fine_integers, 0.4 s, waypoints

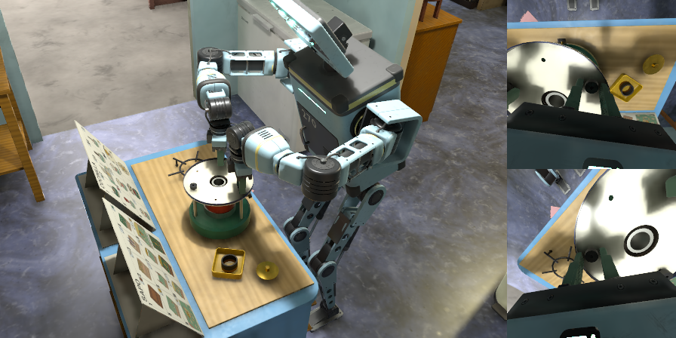R 438 -80 207, 0 0 -100, 48 88 0, 31. L 436 79 207, 0 0 -100, 24 97 0, 30. Base. Camera 937 1118 1247, -36 -68 -64, -89 45 2
43778,-8019,20721,-7719,-30428,-55,3059,43603,7854,20713,-3850,-31155,35,3021,0,0,0

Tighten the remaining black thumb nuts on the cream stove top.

43776,-8029,20727,-7740,-30418,-53,0,43583,7867,20616,-3873,-31151,34,0,-27,-34,1
